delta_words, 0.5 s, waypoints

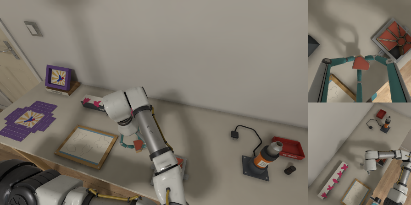R -98 645 372, 14 99 8, -7 9 -99, 41, tips 0 -25 199, 23 13 199, -26 14 199. Base. Camera 721, -3 71 70, 100 4 0

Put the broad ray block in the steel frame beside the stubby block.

R right 71 down 6 near 89 cw 29 close 15t500504499i492496498m508496498 B500500500
